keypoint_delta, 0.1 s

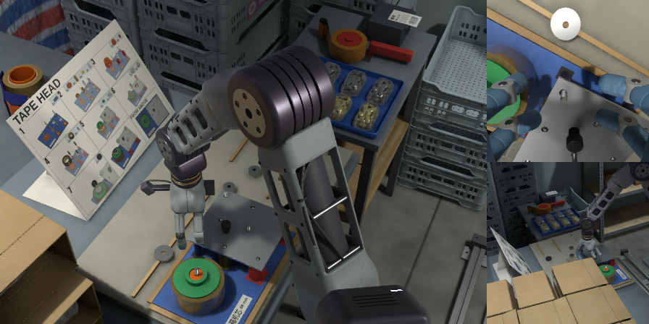R -113 1049 825, 0 100 1, -5 -1 100, 65, tips 19 -45 146, 18 36 137, -18 35 136, -18 -34 135. Base. Camera 1169, 0 72 69, 100 0 0

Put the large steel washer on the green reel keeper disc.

R486507499491500516505500484t500509491i500491493m500497494r500504495 B500500500
